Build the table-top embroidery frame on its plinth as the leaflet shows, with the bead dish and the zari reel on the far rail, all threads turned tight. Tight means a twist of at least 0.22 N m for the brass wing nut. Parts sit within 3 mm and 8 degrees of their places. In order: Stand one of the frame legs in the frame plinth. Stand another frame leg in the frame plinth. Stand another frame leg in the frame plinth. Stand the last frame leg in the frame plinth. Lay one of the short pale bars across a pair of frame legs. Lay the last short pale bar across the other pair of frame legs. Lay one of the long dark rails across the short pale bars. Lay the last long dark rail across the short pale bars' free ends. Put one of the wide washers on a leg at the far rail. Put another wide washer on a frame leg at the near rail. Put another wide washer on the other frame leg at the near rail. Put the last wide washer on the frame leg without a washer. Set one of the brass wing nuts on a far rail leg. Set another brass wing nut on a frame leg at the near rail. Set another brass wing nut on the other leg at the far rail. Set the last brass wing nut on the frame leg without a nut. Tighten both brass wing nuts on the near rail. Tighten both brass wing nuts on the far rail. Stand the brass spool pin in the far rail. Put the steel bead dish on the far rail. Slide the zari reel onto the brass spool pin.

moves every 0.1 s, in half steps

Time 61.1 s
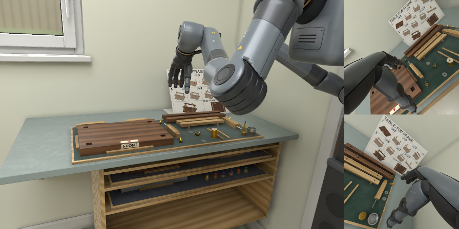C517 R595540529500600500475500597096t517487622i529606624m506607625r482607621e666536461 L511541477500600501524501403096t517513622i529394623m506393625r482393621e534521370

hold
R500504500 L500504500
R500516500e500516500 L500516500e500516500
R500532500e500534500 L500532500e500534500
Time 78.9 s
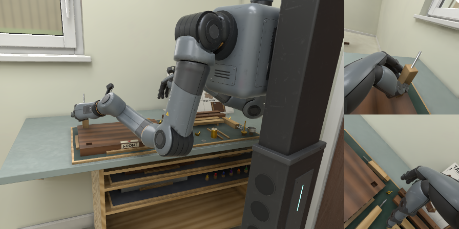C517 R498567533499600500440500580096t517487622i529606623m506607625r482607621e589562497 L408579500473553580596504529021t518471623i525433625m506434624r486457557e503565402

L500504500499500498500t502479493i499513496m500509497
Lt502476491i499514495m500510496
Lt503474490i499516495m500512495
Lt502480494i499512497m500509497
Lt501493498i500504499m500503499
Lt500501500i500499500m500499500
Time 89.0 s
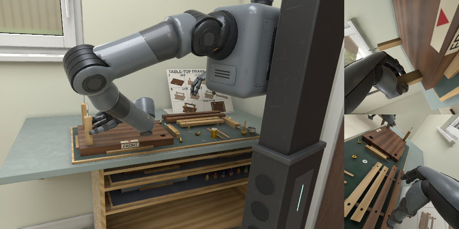C517 R547566573500600500404500474096t517487622i529606623m506607625r482607621e629546524 L428582460420543457548502412021t516470623i525434624m506433624r487458557e453518385

hold
Lt502481494i499511497m500510497r500499500
Lt501493498i500504499m500503499r500499500
Lt500501500i500499500m500499500r500501500
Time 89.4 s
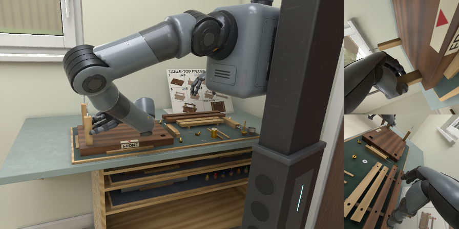C517 R547566573500600500404500474096t517487622i529606623m506607625r482607621e629546524 L428582460420543458548502412022t516471623i525433624m506432624r486457557e453518385

Li500499500m500499500r500501500
Lt501501500i500498500m500498500
Lt501502500i500498500m500498500
Lt501507500i501494500m500494500r500500502
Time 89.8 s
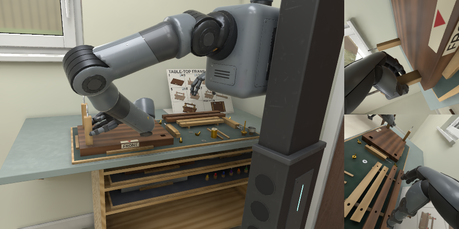C517 R547566573500600500404500474096t517487622i529606623m506607625r482607621e629546524 L428583460421543457548502412027t516473623i526430624m506429624r487458557e453518385

Lt500510500i501492500m500492500r500501505
Lm500495500r500501505
Lr500501506
Lr500501505
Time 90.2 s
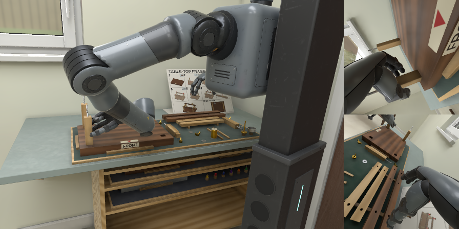C517 R547566573500600500404500474096t517487622i529606623m506607625r482607621e629546524 L428583460421543457548502412043t516482623i526423624m506423624r487460563e453518385

hold
Lr500500502
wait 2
Lt501501501
Rr501492501
Rr503463497
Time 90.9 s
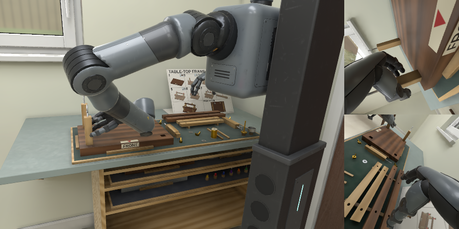C517 R547566573500600500404500474096t517487622i529606623m506607625r483601622e629546524 L428583460421543457548502412045t517484624i526423624m506423624r487460566e453518385

Rr505438472
Rr504448451
Rr501474456
Rr500494477
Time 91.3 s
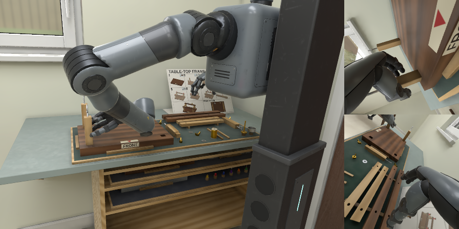C517 R547566573500600500404500474096t517487622i529606623m506607625r487540574e629546524 L428583460421543457548502412045t517484624i526423624m506423624r487460566e453518385

hold
Rr500500495
R494490492497500499500t500505502i499495501m500494500r500501495 L511494506
R483476479493498499500t500511502i499489501m500489500r500501497 L531482517
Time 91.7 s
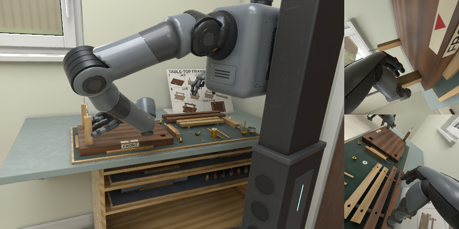C517 R546564572501600498404500474096t517490623i529602625m506603625r487540567e628546524 L430582461421543457548502412045t517484624i526423624m506423624r487460566e453518385

R465470458486496497500t500511502i499489501m500488500 L543470534506498489500
R447476436478496494500t500510500i499488500m500488500 L538464549517496469500e491492515
R432488420475494493500t500510500i499489500m500488500 L528462560526494454500
R426500412473494492500t500509500i499489500m500488500 L517464567529492446500
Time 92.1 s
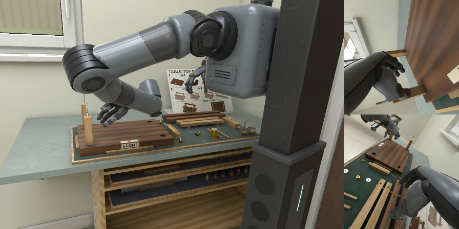C517 R534560557505598483405500470066t517504624i527586625m506587625r487540567e621546526 L438575472436567463551501414045t517484624i526423624m506423624r487460566e451517387

R423508406473494492500t500511500i499489500m500488500 L511464567532492443500
R424516406473494492500t500510500i500496500m500495500 L508466566535492444500
R424526408473494492500t500508500i500496500m500495500 L508468564536492446500
R427536409475494491500i500496499m500496499r500500499 L507472562538492445500e495470493
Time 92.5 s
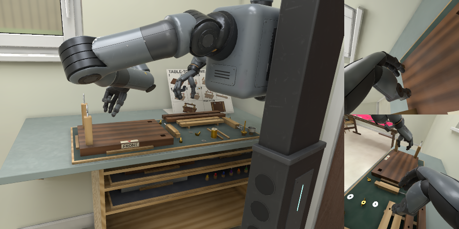C517 R518565537513592464406500465047t517515624i526579625m506578625r487540567e609549526 L441569487471594481556500417045t517484624i526423624m506423624r487460566e450512387

R432548416475494493500t500499500i500498500m500498500r500500499 L502476556536494448500e498472490
R438562424478494494500t500501500i500499500m500499500 L499480544533494454500
R451570440482496494500m500501500r500500501 L498488527524494468500
R470570460488498497500r500500501 L498494512
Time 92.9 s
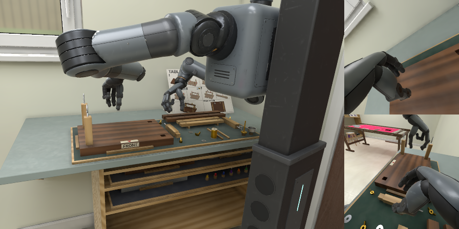C517 R506578521520585451408500462044t517516624i526577625m506577624r487540567e599553521 L442566496500600500560500420045t517484624i526423624m506423624r487460566e450508385

R486552482493500499500 L501498502503500497500
R498524494 L502500499
R502506499
hold
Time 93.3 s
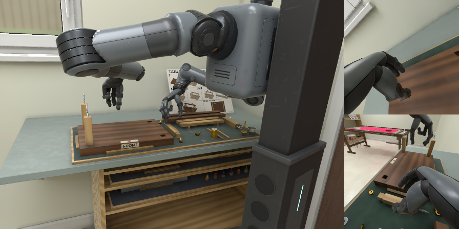C517 R505583520520584449408499462044t517516624i526577625m506577624r487540567e597554519 L442566496500600500559500419045t517484624i526423624m506423624r487460566e450508385

hold
hold
R500524504e496506491
R500546504
R499550503500502500500
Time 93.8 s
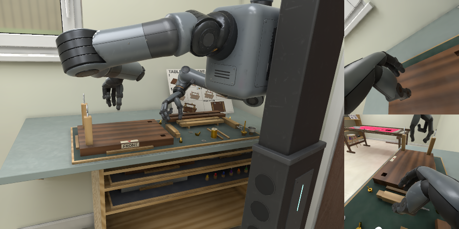C517 R505588520520584449408499462044t517516624i526577625m506577624r487540567e597555518 L442566496500600500559500419045t517484624i526423624m506423624r487460566e450508385

R499540503
R503524501
R504510500
R505504502
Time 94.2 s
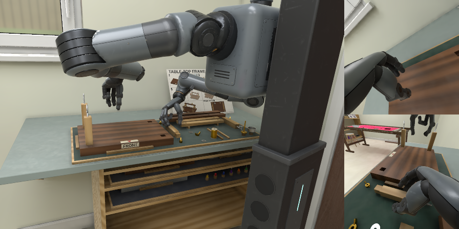C517 R506593521520584449407499463044t517516624i526577625m506578624r487540567e597555517 L442566496500600500559500419045t517484624i526423624m506423624r487460566e450508385

R507504501
R508506503
R508508503m500498501
R508514503 L501500502
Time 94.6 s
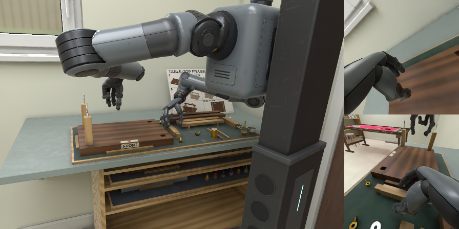C517 R506594521519584449407499463046t517516624i526577625m506580624r487540567e598556517 L442566496500600500559500419045t517484624i526423624m506423624r487460566e450508385

R508520503m500496501
R508526503m500494500
R503518501m500498499
Rm500500499
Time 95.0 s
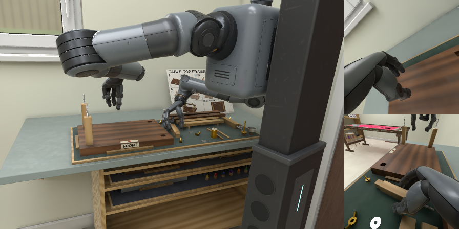C517 R508598522520584449407499463044t517516624i526577625m506575625r487540567e598556516 L442566496500600500559500419045t517484624i526423624m506423624r487460566e450508385

R499502498
Rm500501500
Rm500501500
R500498500
R500472500
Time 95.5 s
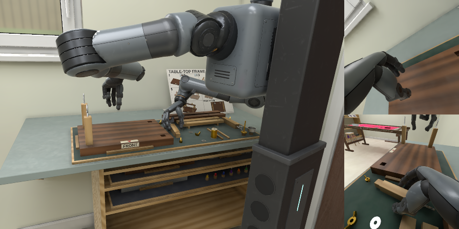C517 R507598522519584450407499463044t517516624i526577625m506577624r487540567e598556516 L442566496500600500559500419045t517484624i526423624m506423624r487460566e450508385

R498446501500502500500
R492450508500516500500
R487470514500530500500
R489486511498524501500
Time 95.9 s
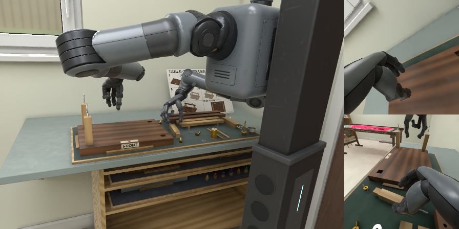C517 R506589523514584448404499473044t517516624i526577625m506577624r487540567e601556516 L442566496500600500559500419045t517484624i526423624m506423624r487460566e450508385

hold
R500500500
hold
R500504500t500503500i500497500m500498500
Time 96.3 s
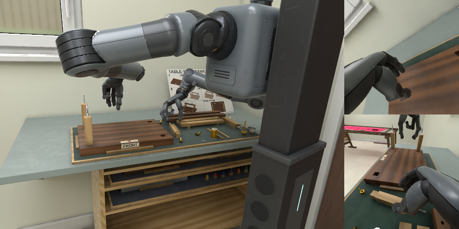C517 R505589524511584447403499477044t517516624i526577625m506577624r487540567e601557515 L442566496500600500559500419045t517484624i526423624m506423624r487460566e450508385

R500524500501500497500t500506500i500495500m500495500
R500544500i500495500
R500548500t500501499i500499500m500499500
R500540500t500506499i500497500m500498500r500500499
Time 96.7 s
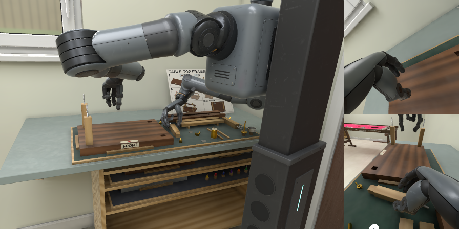C517 R505597524512584447403500477035t517521624i526572625m506573624r487540567e600557515 L442566496500600500559500419045t517484624i526423624m506423624r487460566e450508385

R500522500t499501500i500499500
Rt500503500i500498500
Rt500499500i500501500
Rt500499500r500500501
Rt500502500i500497500m500498500
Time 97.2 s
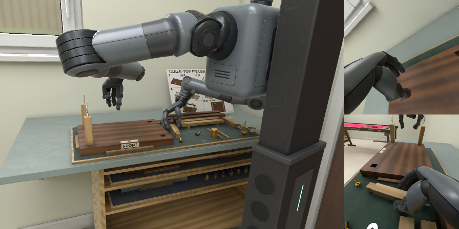C517 R505599524512584447403500477031t517523623i526571625m506571624r487540567e600557514 L442566496500600500559500419045t517484624i526423624m506423624r487460566e450508385

Rt500504500i499493500m500492500
Rt500504500i500495500m500490500
Rt500504500i499495500m500495500
Rt500505499i500497499m500499499r500500499
Rt501516496i499493498m500495497r500500497
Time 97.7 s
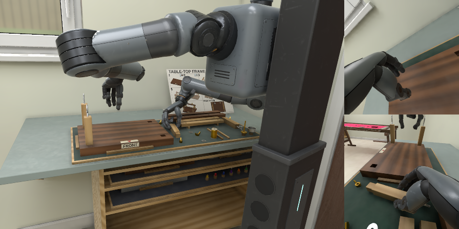C517 R505599524512584447403500477023t517526624i525565625m506565625r487540567e600557514 L442566496500600500559500419045t517484624i526423624m506423624r487460566e450508385

Rt503527491i499488496m500489495
Rt502521493i499490497m500490496r500500497
Rt502520494i499489497r500500497
Rr500500497
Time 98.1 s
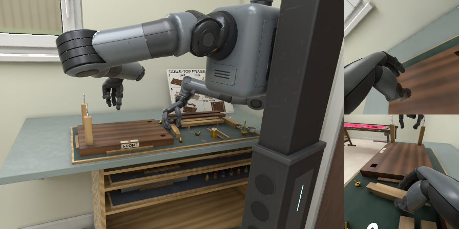C517 R505599524512584447403500477020t517528623i525565625m506565624r487540563e600557514 L442566496500600500559500419045t517484624i526423624m506423624r487460566e450508385

Rr500500497
hold
Rr500500497
R500496500
R500476500
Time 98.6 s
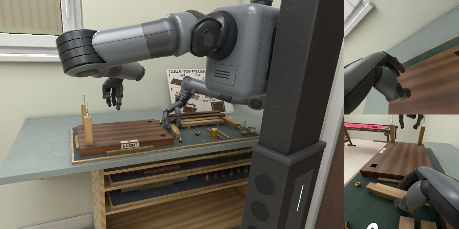C517 R505599524512584447403500477020t517528623i525565625m506565624r487540559e600557514 L442566496500600500559500419045t517484624i526423624m506423624r487460566e450508385

R498450501504500500500r500501499
R489426500521498504500
R478412499539496510500
R468418496554494514500t503523492i499487496m500488495r500501499
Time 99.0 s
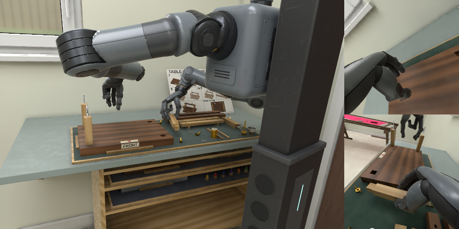C517 R503585524510591460403500476020t516528623i525565625m506565624r487541558e602556517 L442566496500600500559500419045t517484624i526423624m506423624r487460566e450508385

R462430499563492517500t504526491i499486495m500487495
R458446498567492519500t504527490i499485495m500486495r500501499
R456456499567492520500e490494507
R456466499565492520500m500487495e488498503
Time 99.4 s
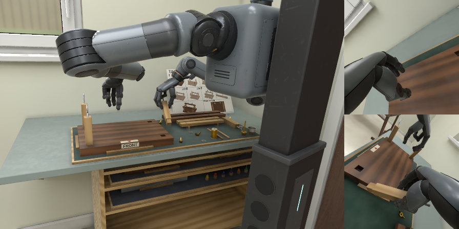C517 R494573525498600508404500471020t517528623i525565625m506565624r486542557e600554520 L442566496500600500559500419045t517484624i526423624m506423624r487460566e450508385

R456472499566492522500
R459480500566494522500t503526491i499486496
R459486500566494522500
R461494501562492524500t503525492m500488495
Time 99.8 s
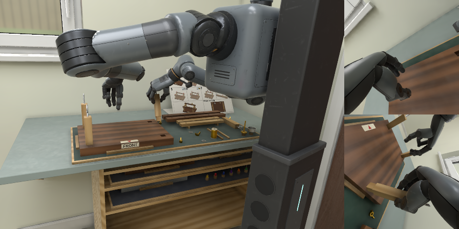C517 R484567527481583553406500466020t517528623i525565625m506565624r486542556e598554520 L442566496500600500559500419045t517484624i526423624m506423624r487460566e450508385

R466502501558492523500t503524492i499487496
R475510502546494517500t503523492m500489495
R483516501533496512500i499488496
R491512499518498507500t502519494i499489496m500491496
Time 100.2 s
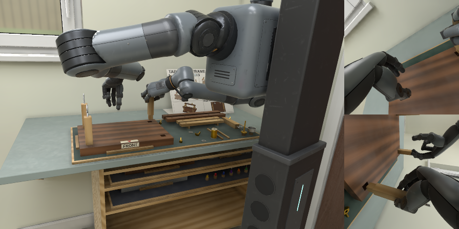C517 R477567528469557576407500462020t517528623i525565625m506565624r486542556e599555517 L442566496500600500559500419045t517484624i526423624m506423624r487460566e450508385

Rt502515495i499491497m500493497
Rt502516495
R503500501t502517495m500492497
R503502501t502520494i499490497m500491497
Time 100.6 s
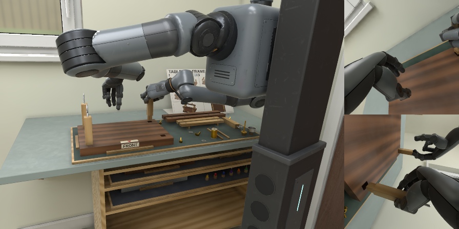C517 R477568528468554578408500462021t517527623i525565625m506564624r486542556e599556516 L442566496500600500559500419045t517484624i526423624m506423624r487460566e450508385

R501506502500502500500t502521494
R501512502499504498500
R500514500
R500514500t502520494
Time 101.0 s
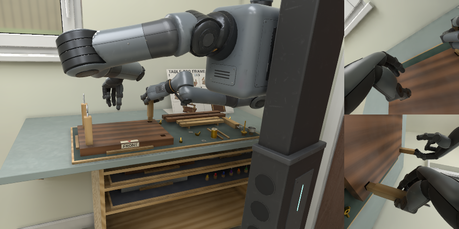C517 R477570528470555578407501464020t517528623i525565625m506565625r486542556e599556516 L442566496500600500559500419045t517484624i526423624m506423624r487460566e450508385

R500512500
R502510499
R502506499
hold
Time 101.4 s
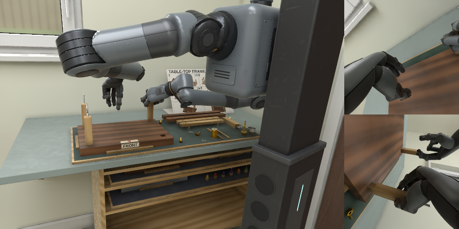C517 R477572528470555578407500464020t517528623i525565625m506565624r486542556e600557515 L442566496500600500559500419045t517484624i526423624m506423624r487460566e450508385

hold
R501510502
R500520500
R500524500
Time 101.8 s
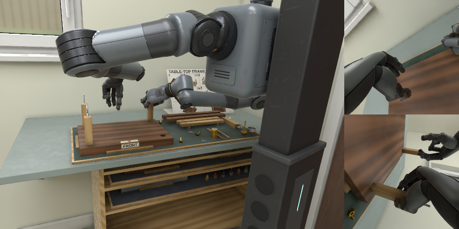C517 R477574528470555578407501464020t517528623i525565625m506565624r486542556e600557514 L442566496500600500559500419045t517484624i526423624m506423624r487460566e450508385

R500520500
R502512499
R502506499t503521494i499489497m500490496
Rt503523492i499488496m500489495
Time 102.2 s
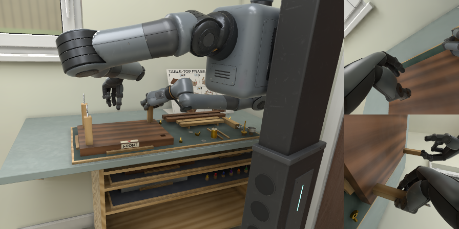C517 R477576528469554578407500463020t516528623i525565625m506565624r486542556e600558514 L442566496500600500559500419045t517484624i526423624m506423624r487460566e450508385

Rt504526491i499486496m500488495
Rt503521494i499489497m500490496
Rt501507498i500496499m500497499
Rt500499500i500501500m500501500 L500500500
Rt500499500i500502500m500501500
Rt500498500i500502500m500502500
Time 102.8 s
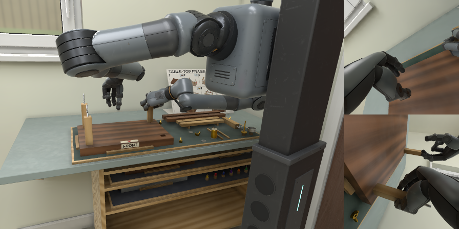C517 R477577528470555578407500464024t516526623i525566625m506566625r486542556e600558514 L442566496500600500559500419045t517484624i526423624m506423624r487460566e450508385

Rt501498500i500502500m500502500
Rt501495500i501506500m500506500r500499502
Rt501492500i501510500m500510500r500499505
Rt500493500i501508500r500499505
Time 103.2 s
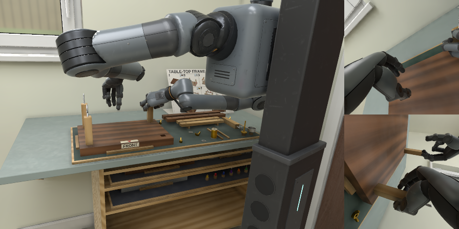C517 R477577528470555578407501464035t517521623i526573625m506572625r487541559e600558513 L442566496500600500559500419045t517484624i526423624m506423624r487460566e450508385

Rr500499506
Rr500499505
Rr500499504
hold
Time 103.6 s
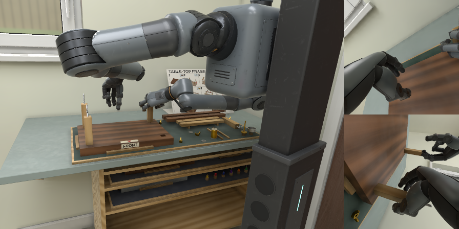C517 R477577528470555578407501464044t517516623i526577625m506577625r487540566e600558514 L442566496500600500559500419045t517484624i526423624m506423624r487460566e450508385

Rr500500501
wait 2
R510484478
R517470458
R512478467
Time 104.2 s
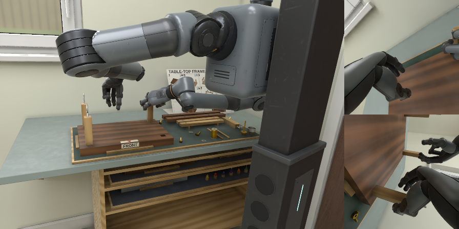C517 R479574524470555578407500463044t517516623i526577625m506577625r487540566e601558512 L442566496500600500559500419045t517484624i526423624m506423624r487460566e450508385

R503490488
hold
R499500503
hold
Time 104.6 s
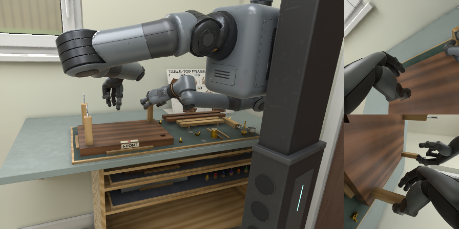C517 R479573522470555578407501464044t517516623i526577625m506577625r487540566e601558512 L442566496500600500559500419045t517484624i526423624m506423624r487460566e450508385

hold
R502496499 L502496499
R500486500e501486497 L500486500e500488500
R500472500e501470497 L500472500e500472500
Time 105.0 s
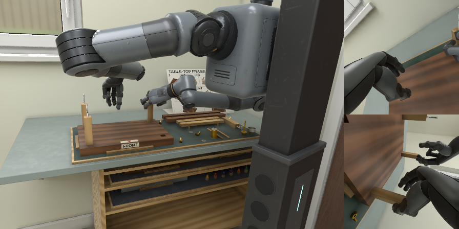C517 R479572522470555578407501464044t517516623i526577625m506577625r487540566e601558512 L442564496500600500559500419045t517484624i526423624m506423624r487460566e450507385

R500458500e499460498 L500458500e500458500
R502450499e498458501 L502448499e498452501
R500448500e498458501 L500448500e500454500
R500454500e498458501 L500456500e500458500
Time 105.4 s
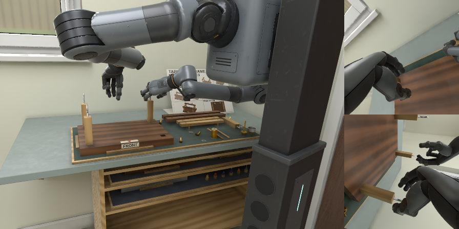C517 R479562522470555578407501463044t517516623i526577625m506577625r487540566e601549512 L442554496500600500559500419045t517484624i526423624m506423624r487460566e450498385

R500458500e498458501 L500458500e500458500
R500460500e500458500 L500458500e500458500
R500458500e500458500 L500458500e500458500
R500458500e500458500 L500458500e500458500
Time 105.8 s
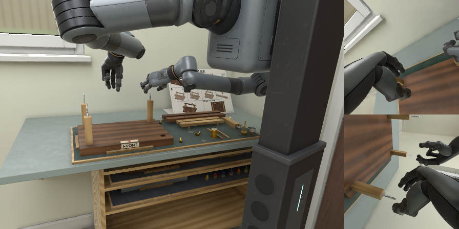C517 R479553522470555578407501464044t517516623i526577625m506577625r487540566e601540512 L442545496500600500559500419045t517484624i526423624m506423624r487460566e450489385

R500460500e500458500 L500460500e500460500
R500462500e502458499 L500462500e500460500
R500466500e502458499 L500466500e500462500
R502478499e503466497 L500476500e500472500
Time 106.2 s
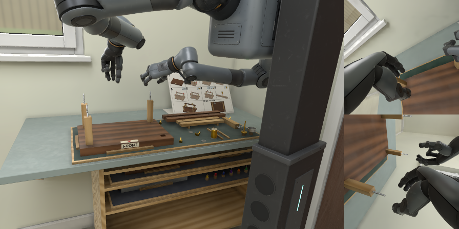C517 R479544522470555578407500464044t517516623i526577625m506577625r487540566e601531512 L442537496500600500559500419045t517484624i526423624m506423624r487460566e450480385

R502490499e503484497
Re500498500
hold
hold
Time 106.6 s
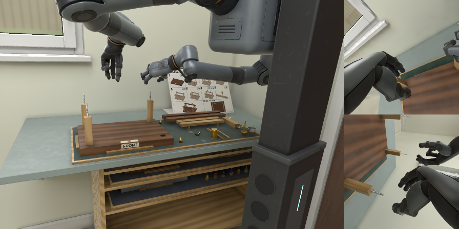C517 R480543522470555578407501464044t517516623i526577625m506577625r487540566e601529512 L442536496500600500559500419045t517484624i526423624m506423624r487460566e450479385

hold
R512490503495488498500
R525480507487474495500
R543480514481460491500
